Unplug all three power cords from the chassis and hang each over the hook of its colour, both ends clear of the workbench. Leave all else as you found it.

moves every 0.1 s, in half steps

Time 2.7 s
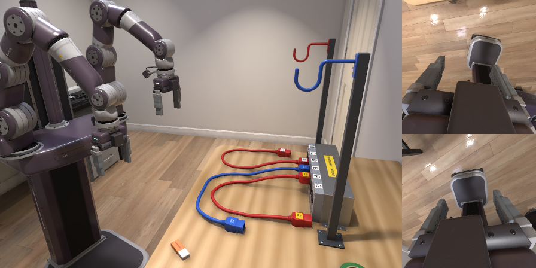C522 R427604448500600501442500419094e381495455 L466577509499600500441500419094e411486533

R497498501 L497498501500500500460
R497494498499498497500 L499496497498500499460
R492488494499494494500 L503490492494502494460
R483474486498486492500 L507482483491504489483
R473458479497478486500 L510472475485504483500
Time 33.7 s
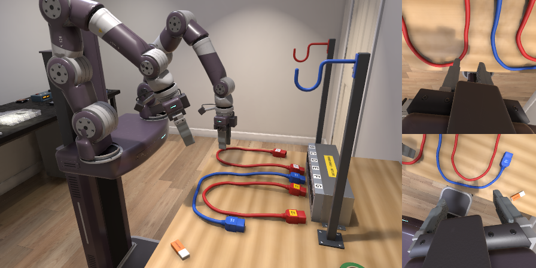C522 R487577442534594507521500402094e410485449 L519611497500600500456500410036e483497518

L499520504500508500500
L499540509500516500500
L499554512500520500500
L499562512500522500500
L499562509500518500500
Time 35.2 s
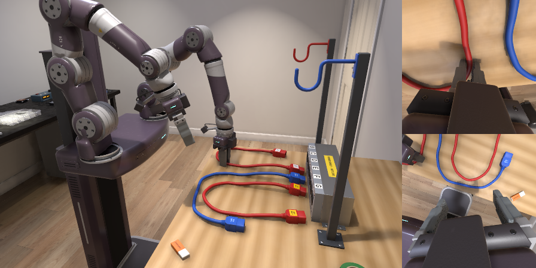C522 R487577442534594507521500402094e410485449 L520633500499600500439500421012e497510512

hold
hold
hold
hold
L503486502499506497500
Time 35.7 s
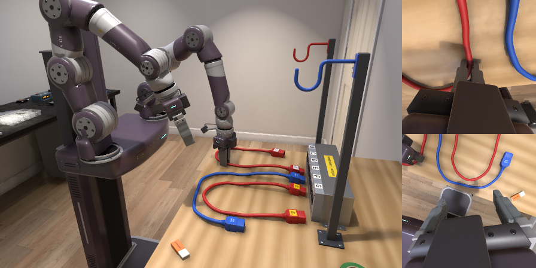C522 R487577442534594507521500402094e410485449 L520633500499600500439500421011e497510512

L508468503500510493500
L516442506500518486500
L522418510502526482500
L531398511503532478500
L535390512504536476500
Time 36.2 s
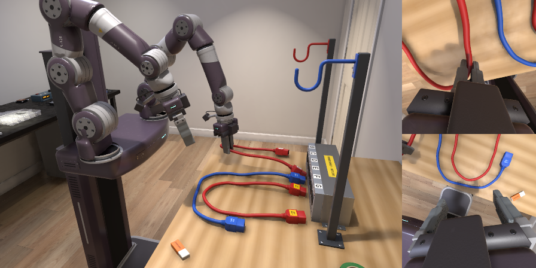C522 R487577442534594507521500402094e411485449 L525616501512599499426508434011e486499518

L537386513508538474500
L539384514509538472500
L543384515511538473500
L546386514511536473500
L549388514513536473500
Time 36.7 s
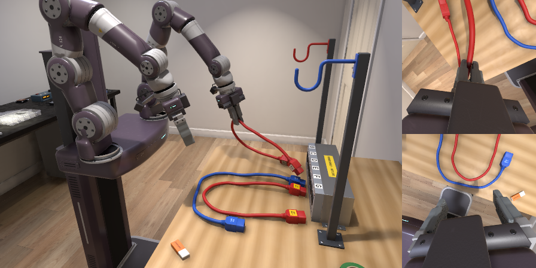C522 R487577442534594507521500402094e411485449 L535587505534594498413531463010e468488528

L552388513513534473500
L553386514516534472500
L555388515517532471500
L557390516519530472500
L558390517519530472500
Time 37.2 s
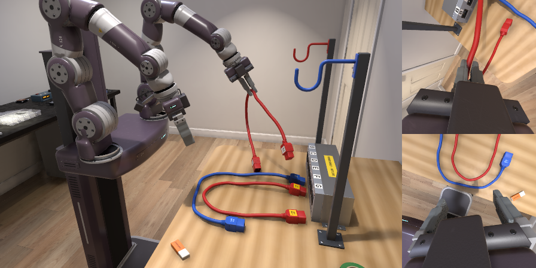C522 R487577442534594507521500402094e410485449 L550559508555584498416555496010e458484533

L561392517522530471500
L561392517522528471500
L564394516523526472500
L562394515525524471500
L558402515523522472500
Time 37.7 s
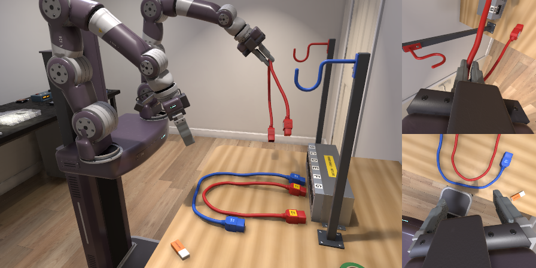C522 R487577442534594507521500402094e410485449 L566531512572569497435570529011e458484534

L550414515521518476500
L537434510515514481500
L523456506509508487500
L509478504506504492500
hold
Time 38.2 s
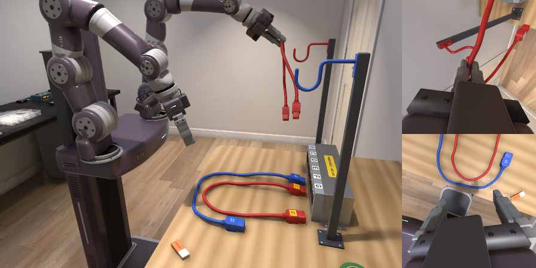C522 R487577442534594507521500402094e410485449 L575517515581558496449574544011e461484534

hold
L498498499
hold
hold
L497496501498500499500
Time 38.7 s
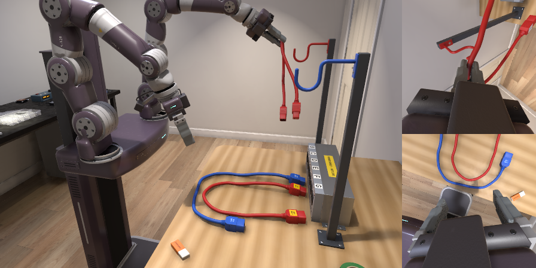C522 R487577442534594507521500402094e410485449 L575517514581558497449574545011e461484534

L498496499
L507498497
L516500494503500499500
L532504488507500497500
L546508482511500495500
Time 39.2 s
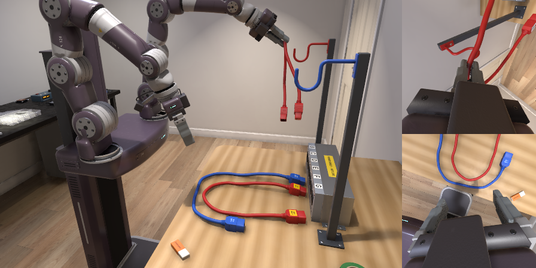C522 R487577442534594507521500402094e410485449 L579518513581558498449573546011e465485532

L555516479513500495500
L556522478514500493500
L546532482514500493500
L531540487512500493500
L514542493512500493500
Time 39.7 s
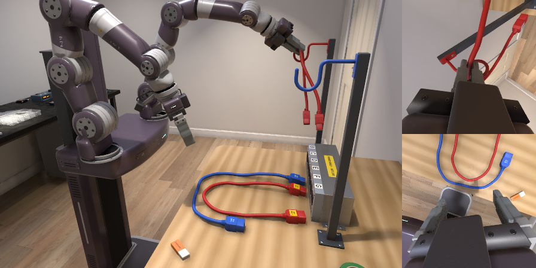C522 R488577442534594507521500402094e410485449 L592526508584555505452569555011e477489527

L501544498511500495500
L496540499509502497500
L496534499507502497500
L497524498504500498500
L497516498503500499519
